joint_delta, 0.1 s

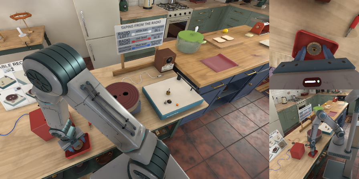R joints -30 35 9 128 -16 18 38, 369 238 17, 0 0 -100, 26 -96 0, 59. Torso joints 563. Base. Camera -9 107 734, 57 -37 -73, -55 -84 0

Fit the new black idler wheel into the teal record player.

R512472514502509526492500 B500500500
